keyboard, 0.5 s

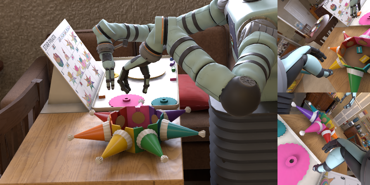R -143 618 1612, 0 100 -1, 4 -1 -100, 54, tips 12 6 105, 18 72 105, 3 72 106. L -40 493 1229, 0 100 0, 95 0 -31, 36, tips 13 -15 105, 18 -64 105, 3 -64 105. Base. Camera 716, -3 38 92, 100 7 0

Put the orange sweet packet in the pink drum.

R> a44 f28 w89 q3
